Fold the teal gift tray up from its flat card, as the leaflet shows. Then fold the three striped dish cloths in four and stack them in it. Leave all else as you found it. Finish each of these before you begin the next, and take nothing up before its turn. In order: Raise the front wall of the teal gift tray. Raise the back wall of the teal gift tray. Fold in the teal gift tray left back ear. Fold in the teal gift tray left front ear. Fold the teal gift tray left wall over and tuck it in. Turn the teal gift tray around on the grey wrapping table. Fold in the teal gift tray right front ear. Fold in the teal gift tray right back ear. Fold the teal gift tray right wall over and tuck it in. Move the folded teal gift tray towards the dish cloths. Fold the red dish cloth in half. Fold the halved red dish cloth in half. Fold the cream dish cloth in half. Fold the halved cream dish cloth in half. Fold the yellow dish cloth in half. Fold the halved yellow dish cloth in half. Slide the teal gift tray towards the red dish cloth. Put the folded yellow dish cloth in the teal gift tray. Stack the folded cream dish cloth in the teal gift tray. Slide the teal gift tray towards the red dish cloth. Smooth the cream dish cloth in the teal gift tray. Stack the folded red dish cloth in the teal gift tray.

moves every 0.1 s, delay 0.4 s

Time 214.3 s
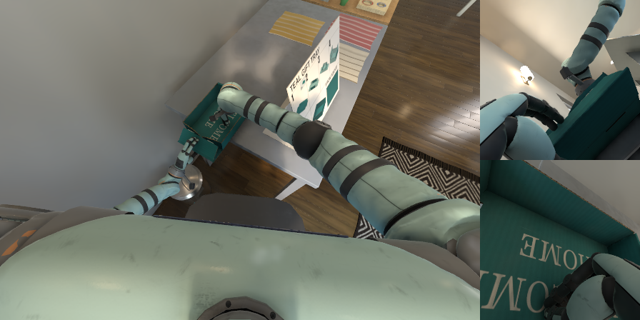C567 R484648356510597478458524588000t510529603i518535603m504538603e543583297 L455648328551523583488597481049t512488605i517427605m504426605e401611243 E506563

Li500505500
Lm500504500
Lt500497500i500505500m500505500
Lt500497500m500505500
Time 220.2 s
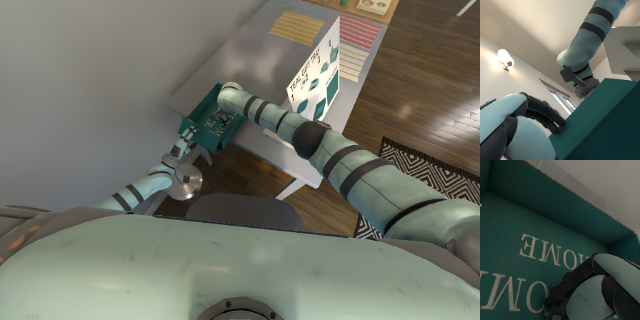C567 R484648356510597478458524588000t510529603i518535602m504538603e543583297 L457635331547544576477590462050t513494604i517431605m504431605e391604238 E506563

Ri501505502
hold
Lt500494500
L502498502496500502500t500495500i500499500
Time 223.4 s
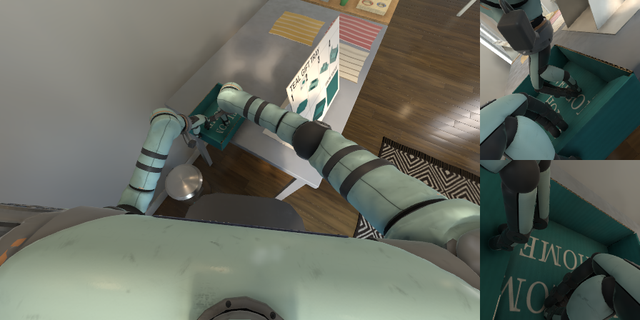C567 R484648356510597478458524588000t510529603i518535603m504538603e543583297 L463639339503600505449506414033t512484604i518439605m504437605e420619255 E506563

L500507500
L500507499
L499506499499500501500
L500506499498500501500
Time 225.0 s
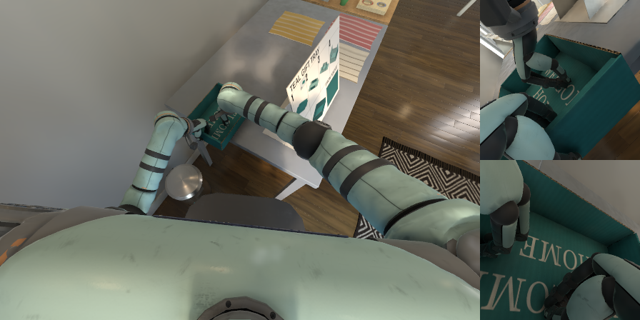C567 R484648356510597478458524588000t510529603i518535603m504538603e543583297 L462645338500600500449500414023t513479604i518444605m504443605e421619254 E506563

L499500498t500485496
L499500498t501485496i500512497m500505499
L499500497t501484495i500513496
L498501496
L498501496t501483495i500515495m500507497
L498501496499501501500
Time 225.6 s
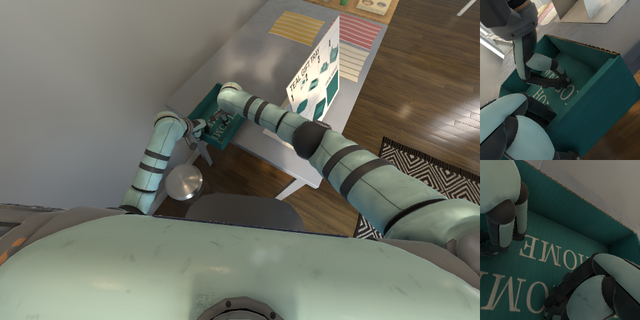C567 R484648355510597478458524588000t510529603i518535603m504538603e543583296 L462645338500600501449501414022t513478604i517444605m503443605e421619253 E506563

Rt502507498i501502501m500501501 Lt501483495i499517495m500509497
Rt503515495i500497499m500499500 Lt500483494i499518494
Rt504519493i499495498m500498499
R502505498 Lt501481493i499519493m501509497
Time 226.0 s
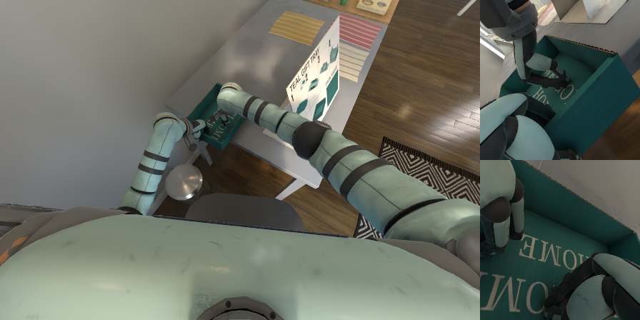C567 R483648355510597478458524588000t510529604i518535602m504538603e543583296 L461645337501600501449501414021t513476603i518443605m503442605e421619252 E506563

hold
Lt501479492i499520493m501510496
hold
Rt504517493 Lt501477491i500521492m500511496
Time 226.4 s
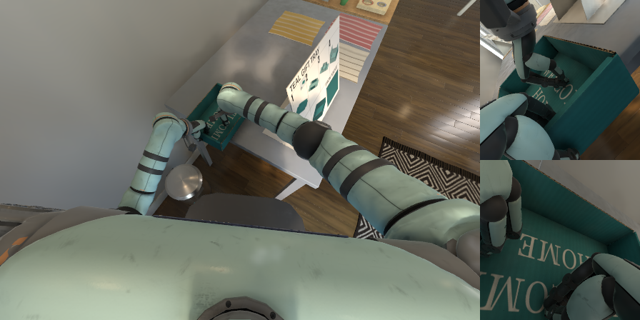C567 R484648355510597478458524588000t511531603i518534602m504537603e543583296 L461645337500600500448500415020t513475604i518443605m503443605e420619252 E506563

hold
Lt501475490i500523492
Lt501474489i499523491m500512496
L498501498501500500500
L498501497502500499500t502472487i497524490m501512495
L498501498503500498500
L497501498503500498500t503472487i502526489m501513495
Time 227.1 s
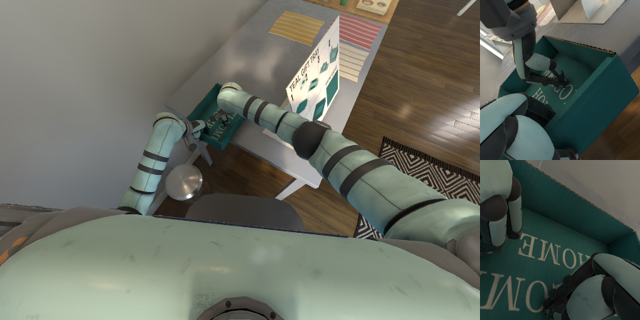C567 R484648355510597478458524587000t511532603i518533602m503537603e543583296 L461645337500600500448500415019t513475604i519443605m503443605e420619253 E506563

L496501498503500499500t503471486i503526488m500513494
L497501499503500499500t503471486i503527488m500514494
L497500499503499498500t503470485i502528487
L497500499503499498500
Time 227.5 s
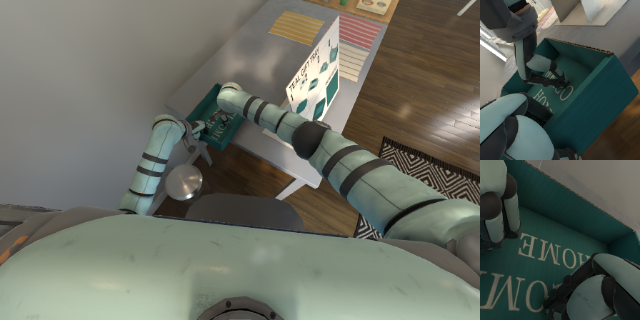C567 R483648355510597478458524587000t511532603i518533602m503537603e542583296 L461645337503600504448505415019t512474603i514443605m504443605e419619250 E506563

L497500499
hold
L498500499501500500500
hold
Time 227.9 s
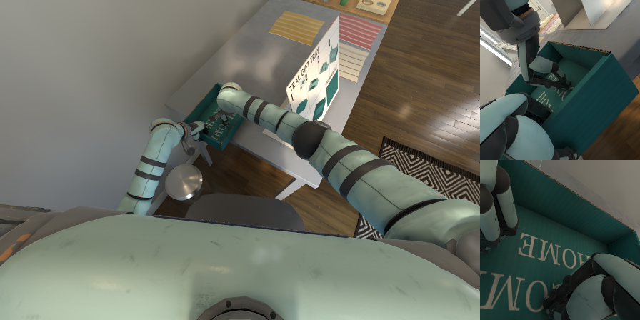C567 R483648355510597478458524587000t511532603i519533602m503537603e543583297 L461645336505600508448510415018t512474603i516443605m503443605e419619248 E506563

hold
hold
hold
hold
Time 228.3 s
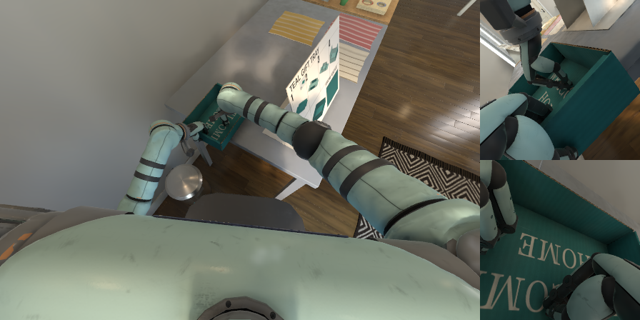C567 R483648355510597478458524587000t511532603i519533602m503537603e543583297 L460645336506599510449512415017t513473603i518443605m503443605e419619247 E506563

Lt502470485i498526488m501513495
L500499501
hold
hold
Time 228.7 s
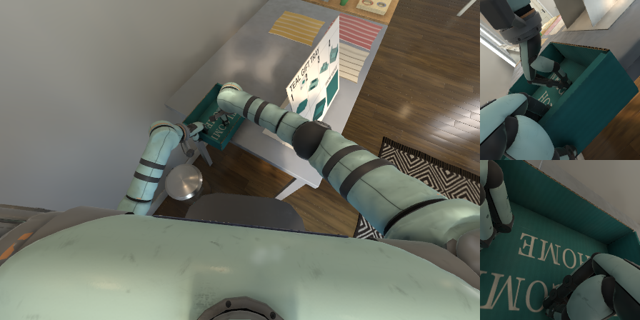C567 R484648355510597478458524587000t511532603i519533602m503537603e543583297 L460645336506599510449512415011t513471602i518448604m503447603e419619247 E506563

hold
hold
R500492499e506496503
R500485498e511493507
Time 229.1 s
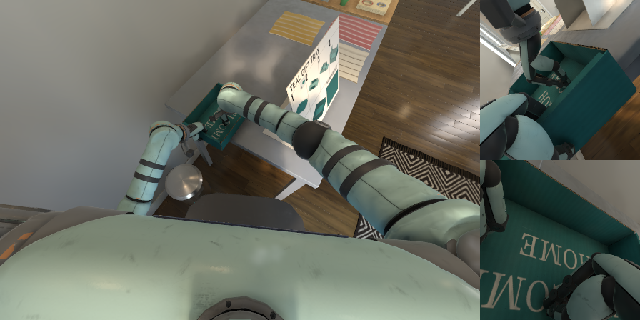C567 R484648356510597478458524587000t510532603i518533602m503537603e543583297 L460645336506599510449512415003t512469602i518453603m504452602e419619247 E506563

R501480497t504514494e511493507
R500476495
R500474492502498501500m501496498
R501474490503496502500
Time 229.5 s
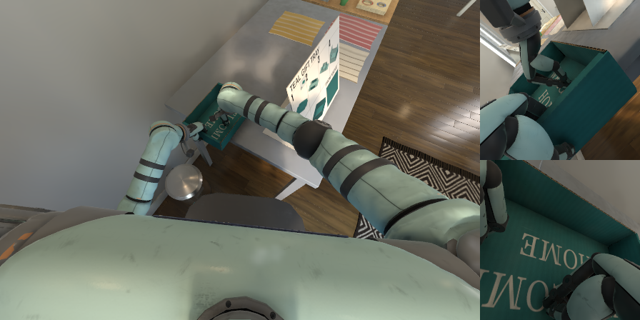C567 R484646355510597478458524588000t511535602i519535603m503539603e545582298 L460645336506599510449512415003t512469602i518453603m504452603e419619246 E506563

R502474489504495502500
R502475488504495502500
R501475488503496502500t503507498i498499499m500498499
R501476489503496502500t502499501i498504502m500501501
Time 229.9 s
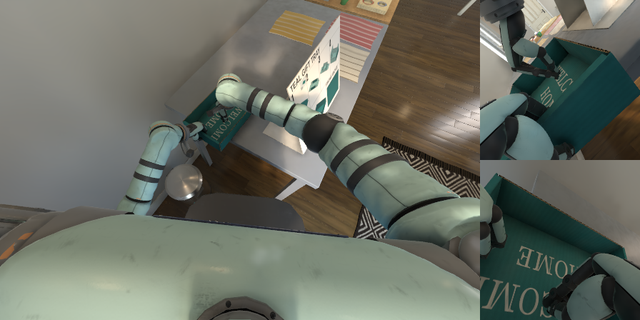C567 R484637353510597480457523587000t511535602i519535603m503539604e550580299 L460645336506599510449512415003t511469602i518453603m504452603e419619246 E506563

R501485493t501498501i499504501 Lt505472486m500510495
hold
hold
hold
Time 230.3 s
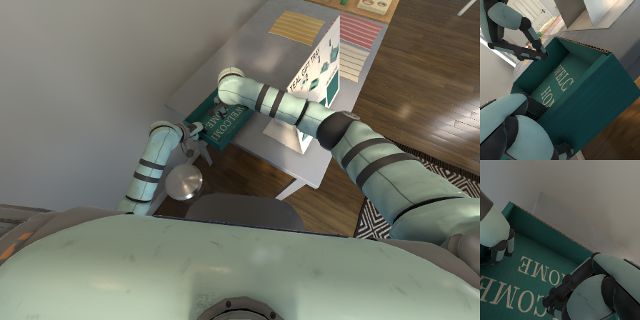C567 R484626349508599487450516585000t511535602i519536603m504539604e558580300 L460645336506599510449512415003t511469602i518453603m504452603e419619246 E506563

R501499499501499501500 L503499504
R502499498502497502500t502501500i499499500 L506498508
R503499498502497502500 L508498510
R503499498502498502500 L508499510
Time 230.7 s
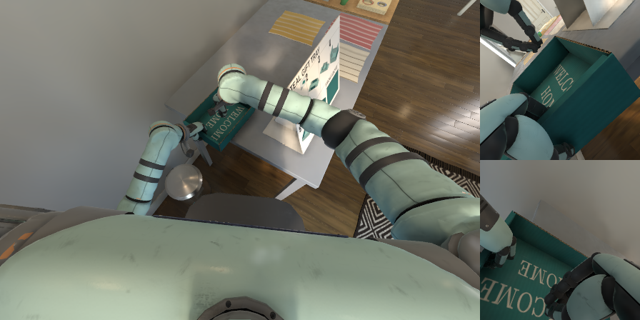C567 R484623347508599488448514584000t511532603i518540604m504540605e560579301 L460645336506599510449512415003t511468602i518453603m503452603e419619246 E506563

R503499498502498501500 L507499510
R503499497502497501500 L507498509
R502499497502497502500 L507498509
R502499498502497502500 L507499510t506472485i499520489m501511494
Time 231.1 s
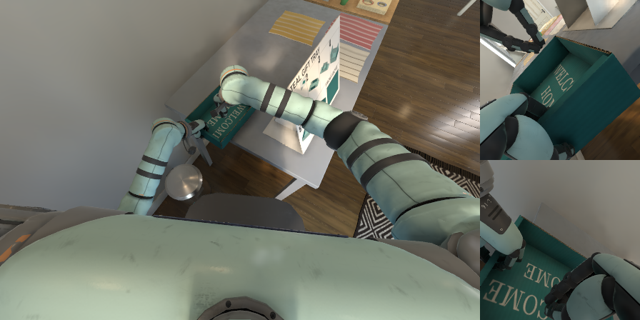C567 R484623347505599491445510583000t512532604i518540605m504540605e562581300 L462645340506599510449512415003t511469603i518453603m503452603e421619251 E506563

R503499498502498502500 L507499510
R503500498502498501500 L507499510
R502500498502497501500 L507499510
R502499498502497502500 L507499510
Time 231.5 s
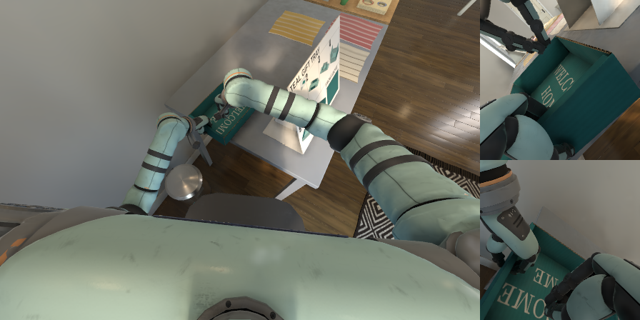C567 R485623347504600494442507581000t512532604i518540605m504540605e564582299 L465645344506599510449512415003t511469603i518453603m503452603e422619254 E506563

R502499498502497502500 L507499510
R502499498502498502500 L507499509
R502499498 L504499505
hold
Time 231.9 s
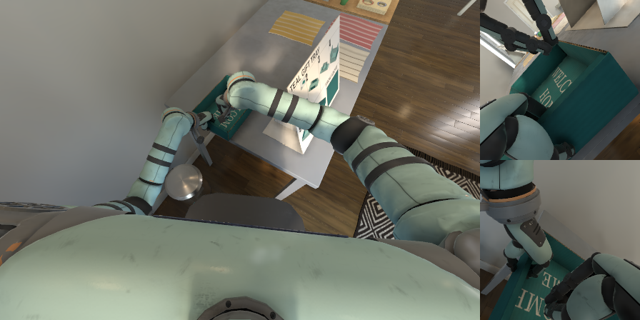C567 R486624346502600497439503579000t512532604i518540605m504540605e567583298 L468645349506599510449512415003t512469603i517453604m502452603e425619259 E506563

hold
hold
R499504498
R498510496
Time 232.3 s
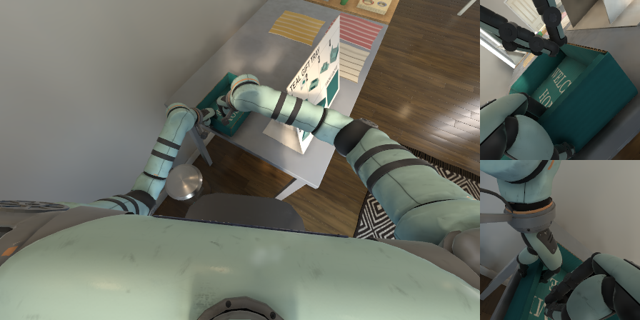C567 R486624346500600500436500577000t512532604i518540605m504540605e569584297 L470645352506599510449512415003t512469603i517453604m502452603e426618263 E506563

R497512496 Lt505473486m502511493
R498510496
R499505497
R500501499 L501499499
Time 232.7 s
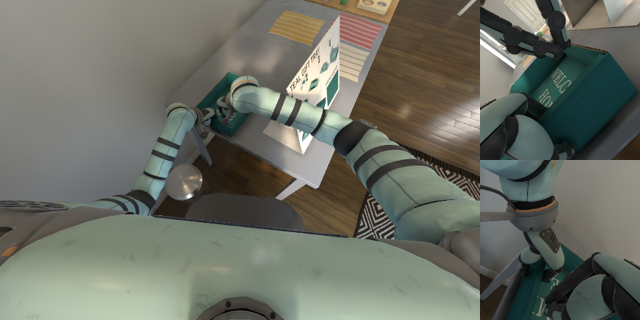C567 R486626345499600500436500577000t512532604i518540605m504540605e569584297 L470645352506599510449512415003t512469603i517453604m502452603e426618263 E506563

R500499499
hold
hold
hold
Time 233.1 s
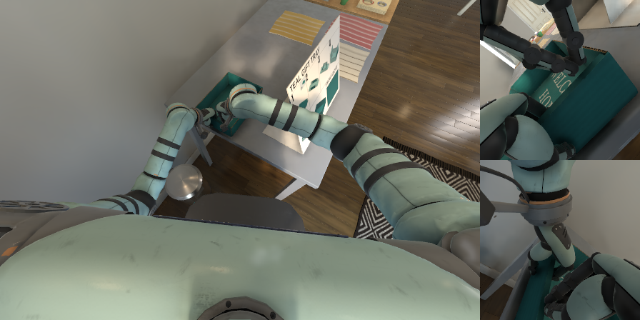C567 R485630344500600500436500577000t512532604i518540605m504540605e568587296 L470645352506599510449512415003t512469603i517453604m502452602e426618263 E506563

hold
R501498500
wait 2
Lm502512492
hold
R501500499
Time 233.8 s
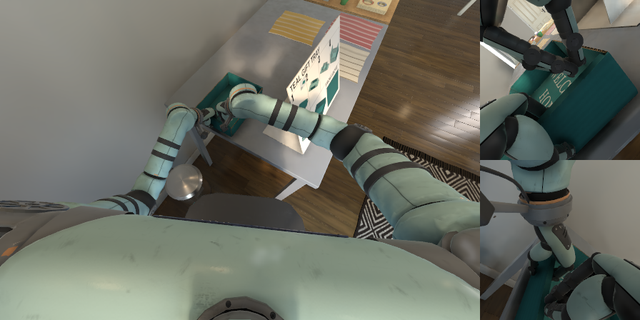C567 R485629345500600500436500577000t512532604i518540605m504540605e567587296 L470645352506599510449512415003t512469603i517453604m502452602e427618263 E506563

R500503499
R500504499
R501502499
R501502499
R500504499t502508498i499495498m500498499
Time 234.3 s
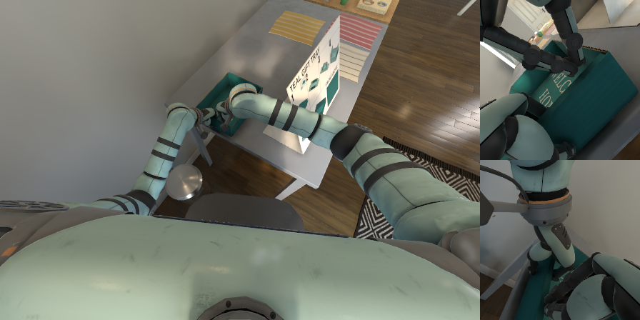C567 R485630345500600500436500577000t512532604i518540605m504540605e568587296 L470645352506599510449512415003t512469603i517453604m504452602e427618263 E506563

Rt503515494i499490495m500495497
R501505499t503517493i499489495m500495497
hold
R501505500 Lm500513491
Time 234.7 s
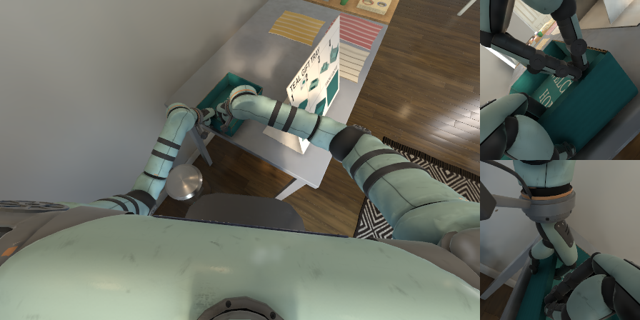C567 R485631345500600500436500577000t512532604i518540605m504540605e567587296 L470645353506599510449512415003t512469603i517453604m505452602e427618263 E506563

hold
hold
Li499520490m503512493
hold
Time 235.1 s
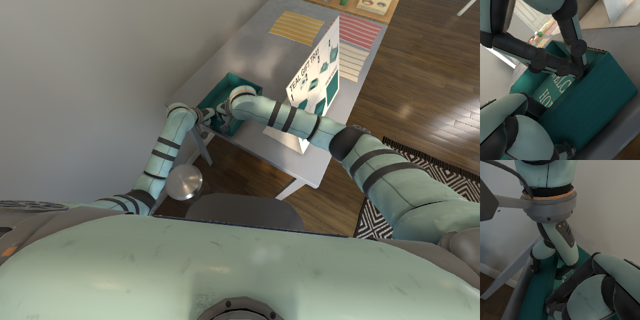C567 R485631345500600500436500577000t510533603i516539604m503539604e567587296 L470645353506599510449512415003t512469603i517453604m505452602e427618264 E506563

hold
R500506500
Li498519489m501513491
R501507500i500490495
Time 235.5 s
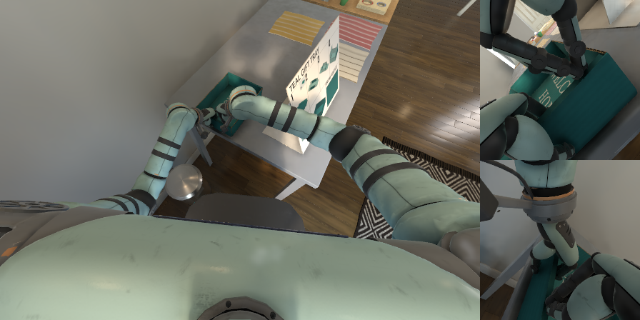C567 R485631345500600500436500577000t510534603i516539604m503539604e567587296 L470645353506599510449512415003t511469603i517453604m501452602e426618264 E506563

hold
Lm497514490
Ri498492496
hold
